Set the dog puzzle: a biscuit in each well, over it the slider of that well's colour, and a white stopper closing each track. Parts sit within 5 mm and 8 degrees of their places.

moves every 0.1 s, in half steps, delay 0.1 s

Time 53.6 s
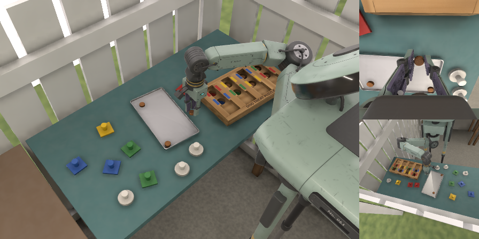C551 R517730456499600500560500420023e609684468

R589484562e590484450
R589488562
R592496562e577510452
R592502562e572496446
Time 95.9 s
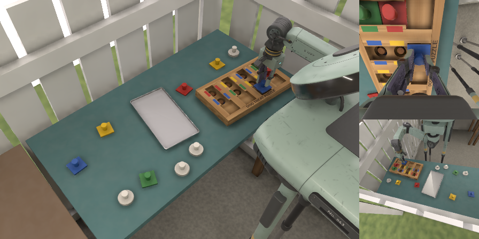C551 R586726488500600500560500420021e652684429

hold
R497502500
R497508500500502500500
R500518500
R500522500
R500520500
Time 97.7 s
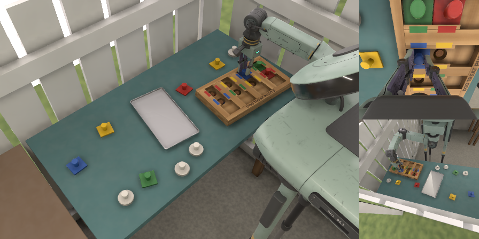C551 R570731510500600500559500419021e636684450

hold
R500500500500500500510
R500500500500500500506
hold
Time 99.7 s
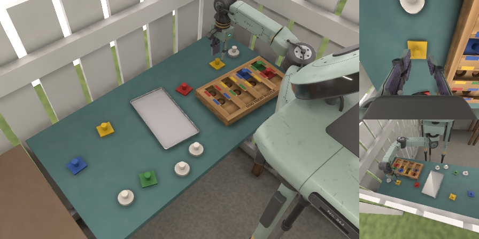C551 R543729534500600500563500423037e604684470

hold
hold
R500518500
R499534502
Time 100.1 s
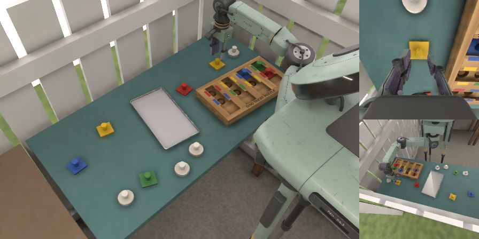C551 R542730534500600500563500423037e604685470

R499538502
R499528502500500500481
R500516500
R500508500
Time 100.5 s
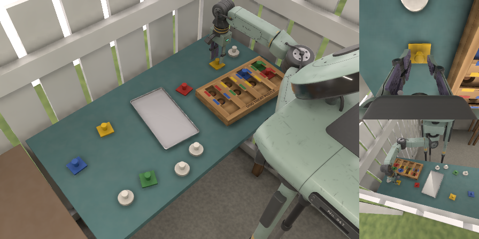C551 R542737535500600500563500423032e605688471

hold
hold
hold
R501498498500500500494
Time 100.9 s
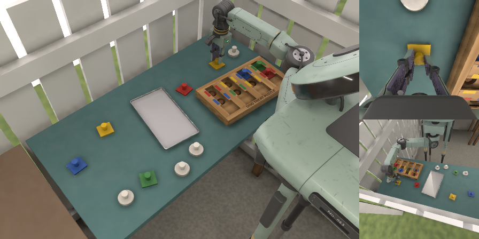C551 R542737535500600500563500423021e605688471

R506482492
R513464485
R529446469500502500500
R543440455
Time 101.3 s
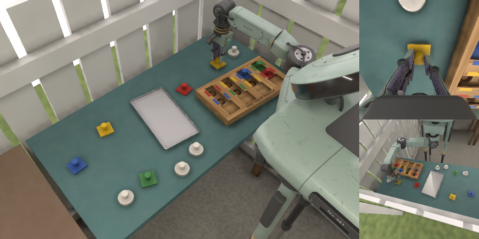C551 R544734533500600500563500423021e607686469

R553436443
R557440438
R559450437497502500500
R560462435
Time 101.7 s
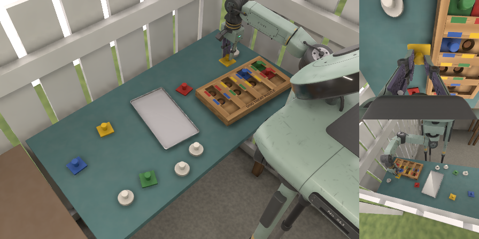C551 R555720521500600501563501422021e622678459

R560476435498502499500
R560490435498502499500
R560502435
R560512435497502500500
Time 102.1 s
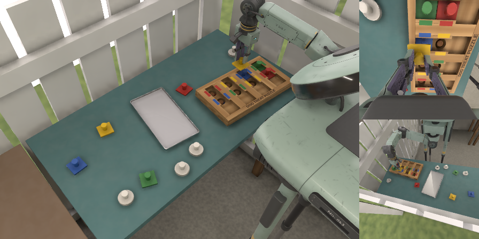C551 R568716507500600501561501421021e636677448

R559522437
R559530440497502500500
R552532445
R546534452500502500500
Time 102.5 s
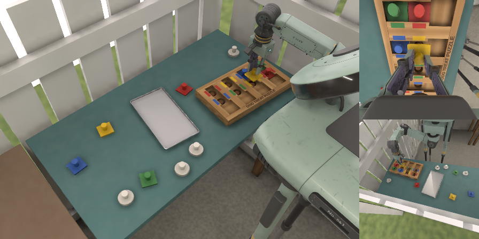C551 R578719496500600501561501421021e645680438

R533530465500502500500
R520522480
R508512491
hold
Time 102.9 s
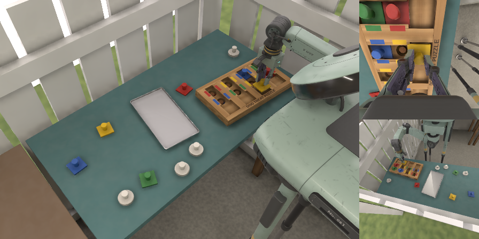C551 R586726488500600501560501420021e652685429

hold
hold
R500504500
R501510498
R501518498
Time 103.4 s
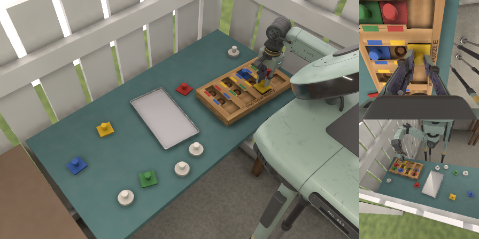C551 R586726487500600501560501420021e652685429

R500522500
R502520501
R500512503
R494504510
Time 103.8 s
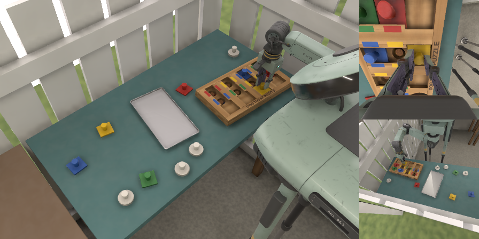C551 R586731487500600500560500420021e653688429

R483502523
R471500538
R464500546
R471500541
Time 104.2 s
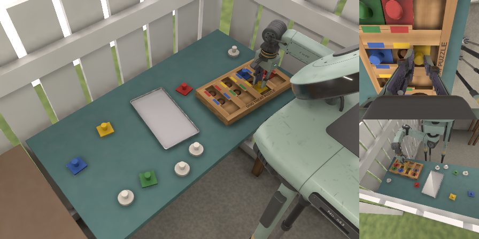C551 R582731493500600500560500420021e648687437

R480500527
R490500515
hold
R500500500
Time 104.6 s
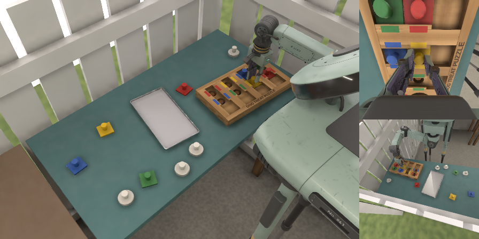C551 R578731498500600500560500420021e646686440

hold
R500500500500500500510
R500500500500500500507
hold
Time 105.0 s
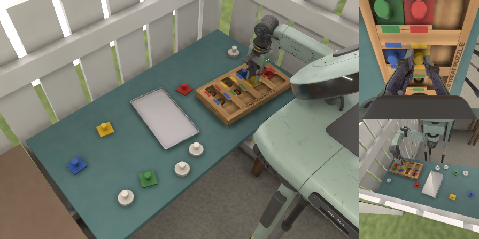C551 R578731498500600501560500420026e646686440

hold
R500498500500500500508
R498486499
R491472495
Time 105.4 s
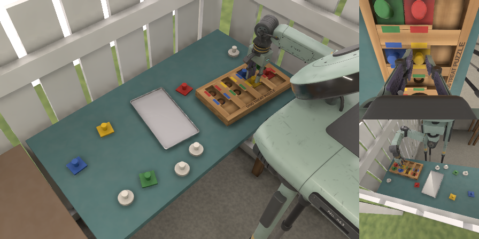C551 R578731498500600500560500420030e646686440

R469466487e485474508
R444470479500502500500e473468519
R418476470
R403484463500502500500
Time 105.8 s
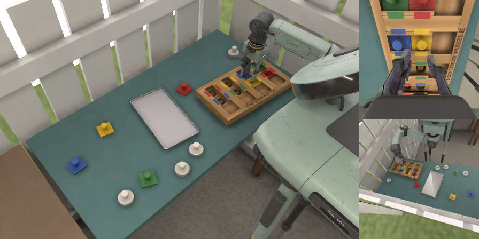C551 R567724494500600501559500419036e641680444

R394490458500502500500
R393494456499504502500
R393496456
R396498459499502502500
